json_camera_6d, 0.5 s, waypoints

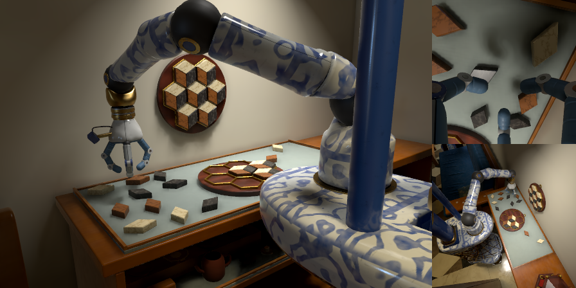R -231 78 953, 4 97 24, -27 -22 94, 47, tips 0 -31 133, 27 16 133, -27 16 133. Base. Camera 374, -3 -97 -25
{"arm": {"position": [-0.231, 0.078, 0.953], "rotation": [-0.963, 0.105, -0.249, -0.266, -0.223, 0.938], "gripper": 0.047, "thumb": [0.000, -0.031, 0.133], "index": [0.027, 0.016, 0.133], "middle": [-0.027, 0.016, 0.133]}, "base": [0.000, 0.000, 0.000]}

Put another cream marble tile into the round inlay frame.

{"arm": {"position": [-0.310, 0.100, 0.954], "rotation": [-0.899, 0.134, -0.417, -0.437, -0.206, 0.875], "gripper": 0.047, "thumb": [0.000, -0.031, 0.133], "index": [0.026, 0.016, 0.132], "middle": [-0.027, 0.016, 0.133]}, "base": [0.000, 0.000, 0.000]}
